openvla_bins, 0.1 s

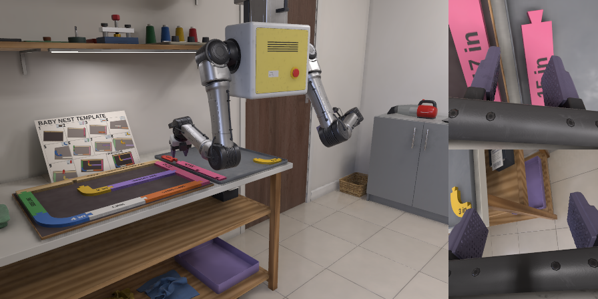R 535 -92 1799, -71 44 55, 68 24 69, 94. L -219 16 1627, -19 72 67, 91 -12 39, 50. Base. Camera 513, -1 -97 -26

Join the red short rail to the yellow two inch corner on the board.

128 128 128 128 128 128 255 118 124 148 128 117 125 136 128 128 128
